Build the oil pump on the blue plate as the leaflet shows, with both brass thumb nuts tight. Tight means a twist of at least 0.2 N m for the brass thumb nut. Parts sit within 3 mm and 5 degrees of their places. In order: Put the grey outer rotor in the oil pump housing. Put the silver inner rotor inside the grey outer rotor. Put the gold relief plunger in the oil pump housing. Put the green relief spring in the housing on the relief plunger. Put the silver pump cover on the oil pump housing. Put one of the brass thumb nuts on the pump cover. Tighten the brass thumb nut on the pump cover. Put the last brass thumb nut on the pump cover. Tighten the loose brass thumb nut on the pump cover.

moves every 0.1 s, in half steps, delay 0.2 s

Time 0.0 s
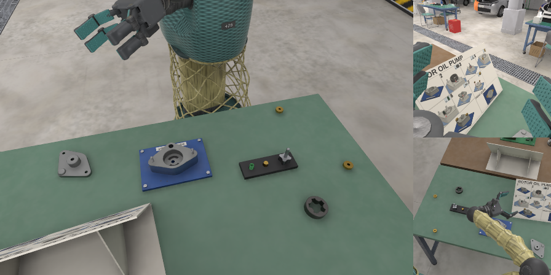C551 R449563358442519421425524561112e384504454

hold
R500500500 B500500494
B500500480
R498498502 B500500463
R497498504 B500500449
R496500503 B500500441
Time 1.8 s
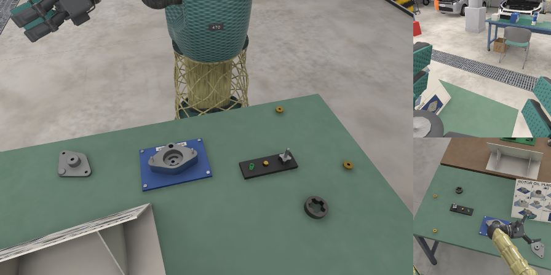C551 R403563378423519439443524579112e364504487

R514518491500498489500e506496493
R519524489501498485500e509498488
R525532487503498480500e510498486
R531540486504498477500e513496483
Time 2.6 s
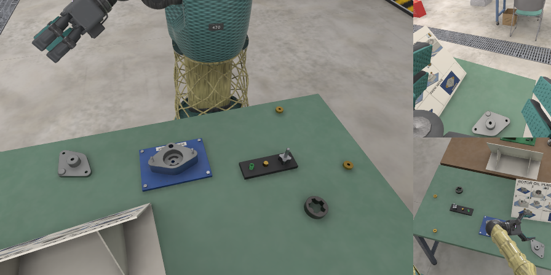C551 R412576373432540439449535579112e368503482

R572566488506504453500e521498469
R582568491507506449500e522500466
R592570494510510445500e523502464
R603568496510514441500e524502461
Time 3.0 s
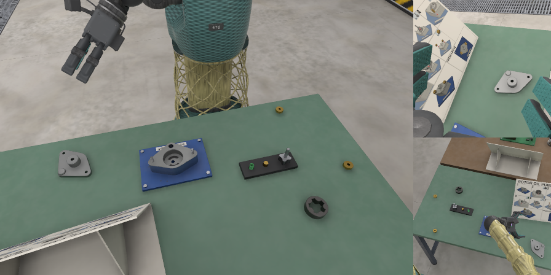C551 R426590371446562443465546582112e373502475

R615566500511518436500e525504457
R625562505512522434500e526506454
R634556506516526432500e528510454
R643548507517530430500e529514451
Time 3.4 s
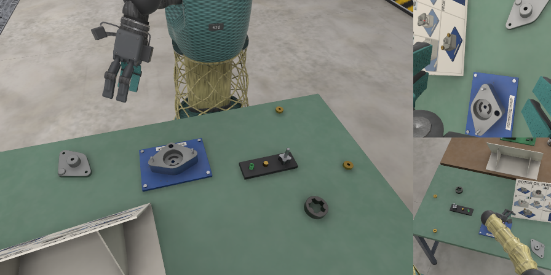C551 R449605370472584453498548588112e380502466

R650538507521536429500e528516449
R654528507524540427500e530518448
R660518505526544426500e531522446
R660506501529548428500e531526444
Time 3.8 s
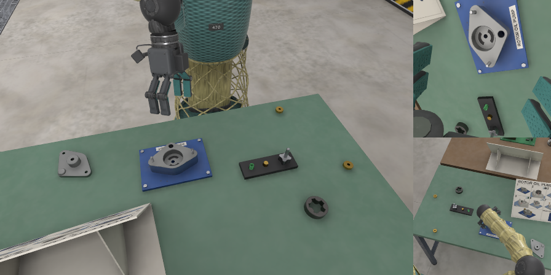C551 R480615372507595468541526587112e388503454

R658496495531550429500e531530444
R653486488535554427500e531534444
R646478480538556429500e531536444
R637472473541558432500e532538443
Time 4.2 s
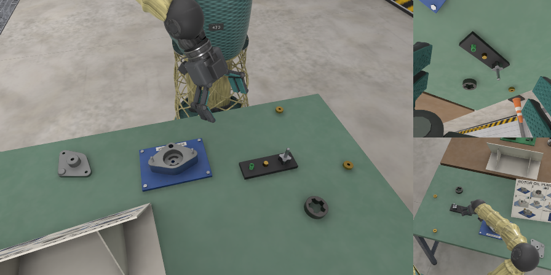C551 R515616372545587479573478565112e398507443

R625470465544560433500e532542443
R614468456546560434500e533544445
R600470448547560438500
R588476444548560440500
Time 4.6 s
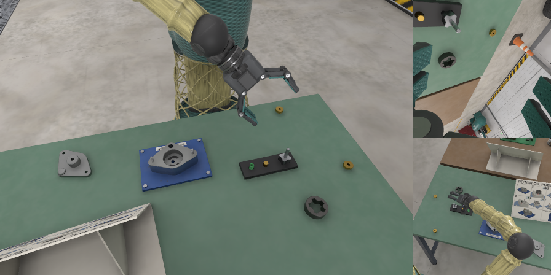C551 R544610365572565476569429515112e407513431

R574482441549560442500
R558490438548560444500
R547496436547560449500
R537506439546558451500
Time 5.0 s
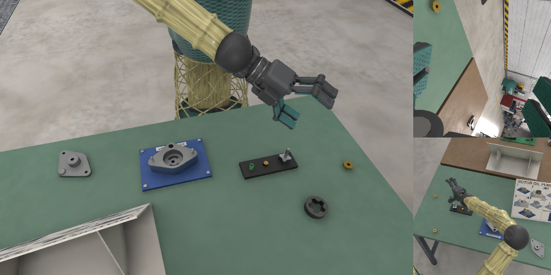C551 R562606353581543461528412461112e417522420

R526516444545556454500
R515526448544554456500
R509532454541552461500e533544469
R503536461538550465500e535538474
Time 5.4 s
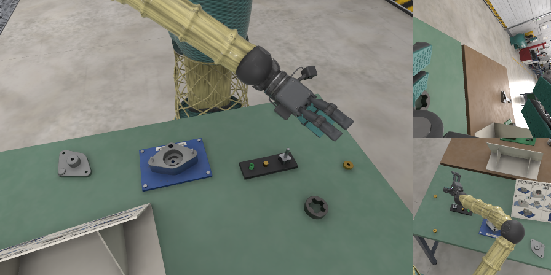C551 R569608340573534440476432431112e425532412

R501540468535548468500e532538476
R495544474533546473500e530538478
R493544481532542476500e527534481
R494544489528538479500
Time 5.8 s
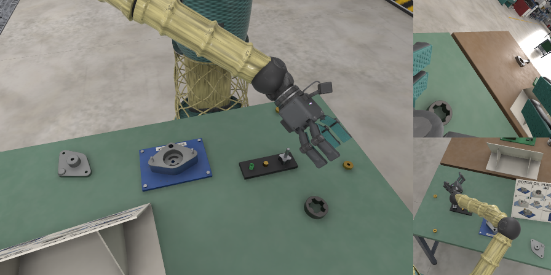C551 R570617332557537427436463432112e431541406

R493540492524534483500
R492538495520532486500
R493536498519528489500
R494530502516522490500
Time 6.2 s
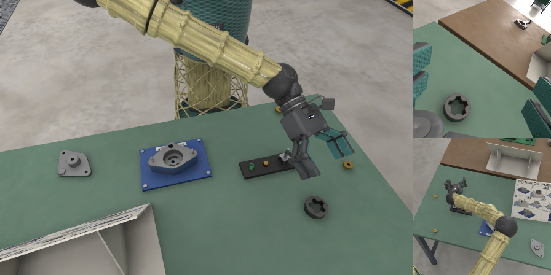C551 R568626329542545421416487448112e437548402

R494522502512518491500
R494516502509514495500
R499512503506508498500
R501506502504504499500
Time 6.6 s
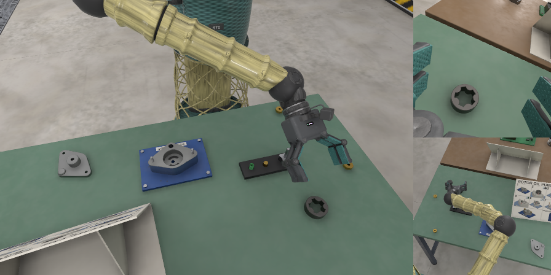C551 R566632330532551421408499461112e440553400

R500502500
hold
hold
hold
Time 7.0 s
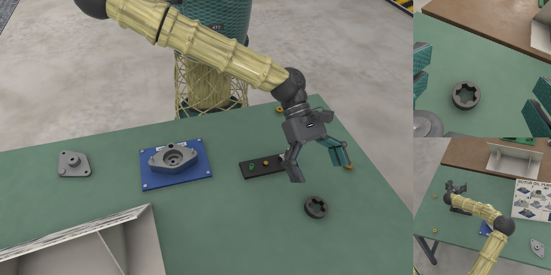C551 R566633330531553421407500464112e440554400

R504510499498500501496
R506522493498500501485
R510540486
R513550483500500500488
R514560480
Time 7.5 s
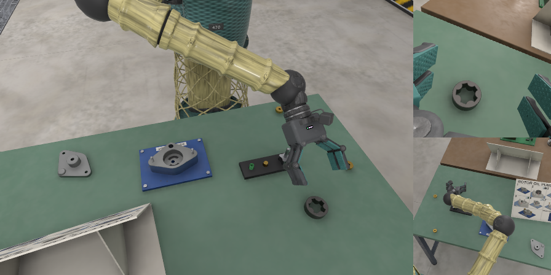C551 R567636329530553421407500464097e442555399

R514560480500500500489
R511558483
R510550486
R507540491
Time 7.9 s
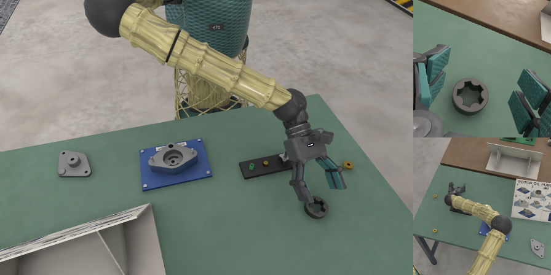C551 R570648325530553421407500464077e446564396

R503528497
R500518500
R500510500
R503506501
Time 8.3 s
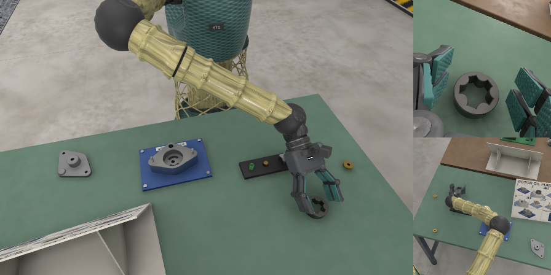C551 R571657323530553421407500464076e449571395

hold
R500500500
R498498501500500500472
hold
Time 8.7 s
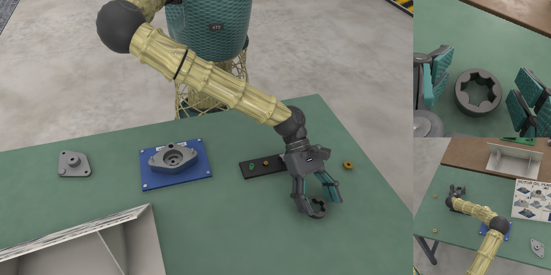C551 R572658323530553421407500464076e449572394

hold
hold
hold
hold
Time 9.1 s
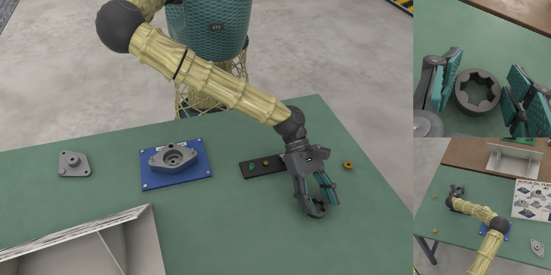C551 R571658323530553421407500464057e449572394

R500496500
R500490500
R500478500
R498468501
R484462502
R467460502498502501500
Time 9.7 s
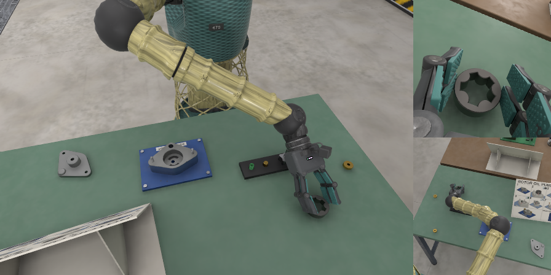C551 R571656323530553421407500464057e449571395

R441464502500506500500e455464510
R424472507500506500500
R410476510500508500500
R402480512500510500500
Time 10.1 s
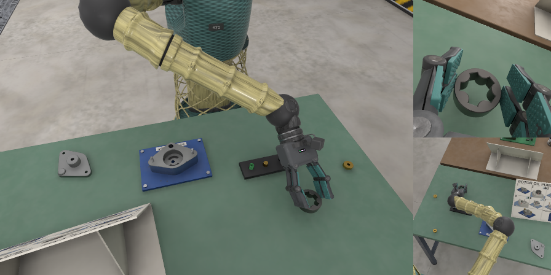C551 R562648323528553420406500467057e442564396

R401480515500508500500
R401480519500508500500
R398482523500510500500
R399484526500510500500
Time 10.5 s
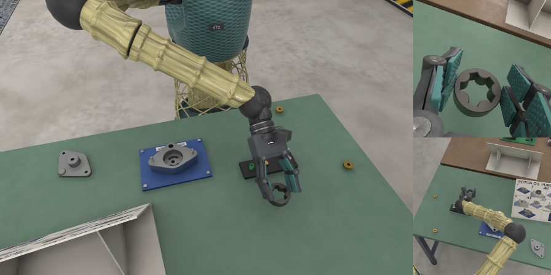C551 R541644326524552418404500472057e425560400

R400486530500510500500
R404486535501510502500
R406486539501510502500
R406486541500510500500
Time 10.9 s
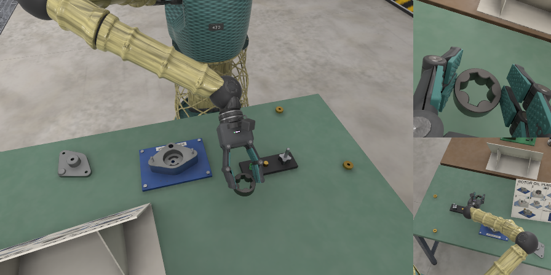C551 R519641332518552417402500479057e406556406

R407490543500510500500
R408492546500510500500
R412494551500508500500e427490550
R416494554500508500500e429494551
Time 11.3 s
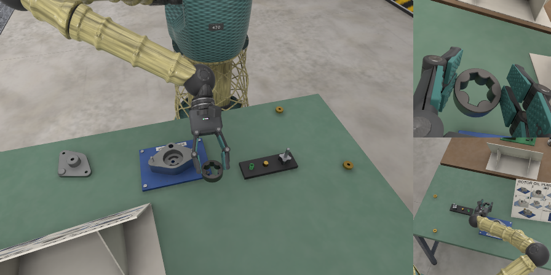C551 R499638341513552416401500485057e388555415

R420494555501510502500e431504549
R426500553501510502500e436510547
R439510544e450516538
R457518533500506500500e464516524
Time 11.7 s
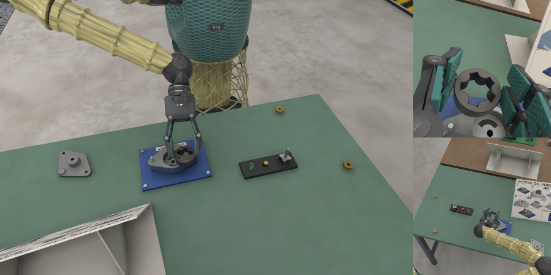C551 R481637353507552415400500491057e372554426

R477524519
R493528509
R498520501
R500512500
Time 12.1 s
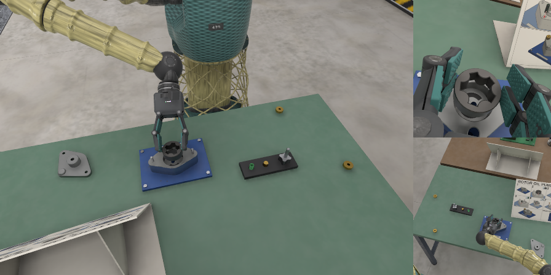C551 R473641359505552415400500494057e364558432

hold
hold
hold
hold
hold
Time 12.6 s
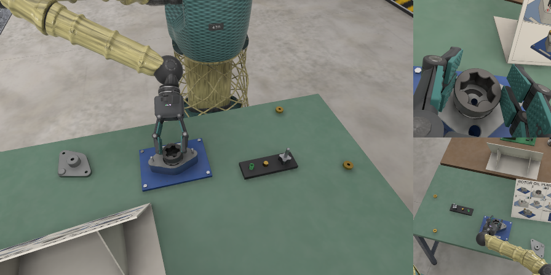C551 R473643359505553415400500494057e364559431

R502500499
R500502500
R500504500500498500500
R500504500
R498504501
R498504501
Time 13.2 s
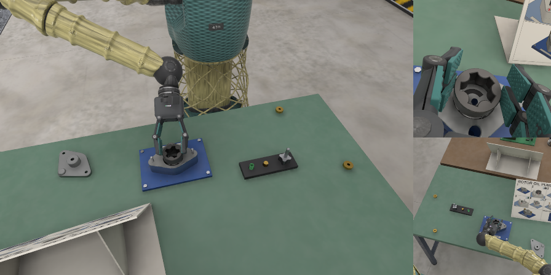C551 R473644358505553415400500494057e364560431

hold
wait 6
R503498501
hold
hold
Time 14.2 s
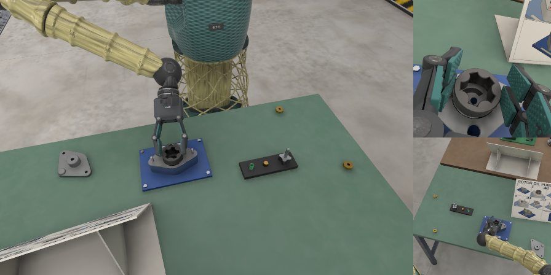C551 R472645358505553415400500494057e363560431

R501500502
R501502502
R501504502
R500506500
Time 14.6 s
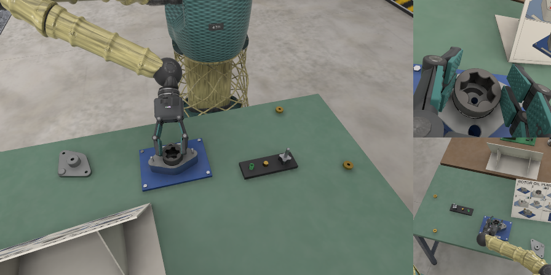C551 R472645358505553415400500494057e364560430

R500508500
R501508502
R503506501
hold
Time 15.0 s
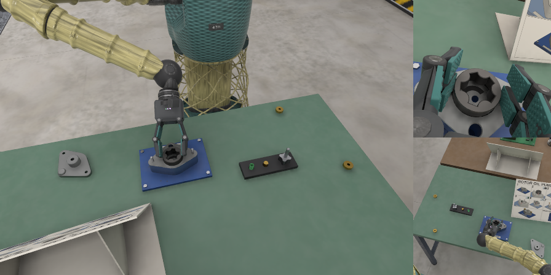C551 R472647358505553415400500494057e364561430

hold
R502504499500500500514
R502504499500500500511
hold
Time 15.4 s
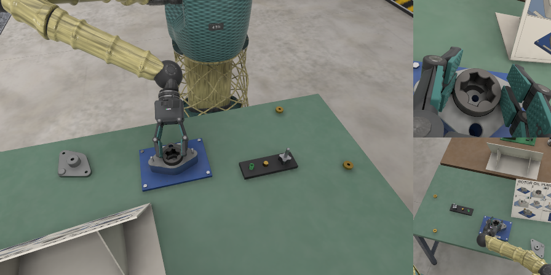C551 R472647358505552415400500494057e364562430

R503502501
hold
R500502500
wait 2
R501496502
